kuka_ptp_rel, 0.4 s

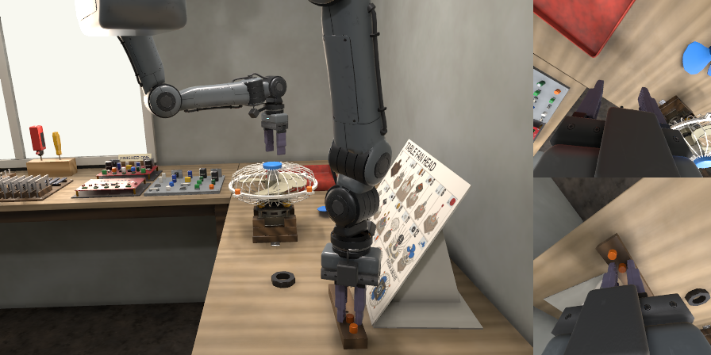R joints 46 71 -121 87 -16 -10 -117, 198 -511 34, 0 0 -100, -64 77 0, 20. L joints 10 0 -6 88 7 -98 0, 490 210 178, 0 0 -100, 0 -100 0, 64. Torso joints 595. Base. Camera -263 -1033 473, 48 84 -26, 86 -51 -4

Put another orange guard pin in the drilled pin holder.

R: PTP_REL {A1 2.34, A2 3.69, A3 1.35, A4 8.34, A5 -3.64, A6 -4.97, A7 1.78}
R: GRIP(23.0)
